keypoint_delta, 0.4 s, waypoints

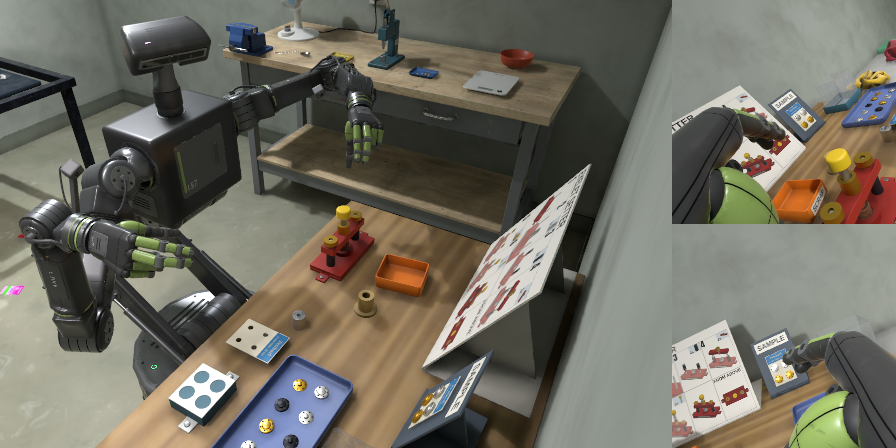R -260 530 678, 88 35 33, 43 -27 -86, 96, tips 15 -12 123, 23 106 124, 6 106 125, -10 40 66, -22 39 60. L 42 578 1048, -10 80 -59, -21 57 80, 96, tips 15 12 123, 23 -106 124, 6 -106 125, -10 -40 66, -22 -39 60. Base. Camera 761, 0 59 81, 100 0 0

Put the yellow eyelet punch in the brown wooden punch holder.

R612464571439485546492517574t500500500i500500500m500500500r500500501l501499501 L500500500t500500500i500500500r500500500l501501501 B500500500
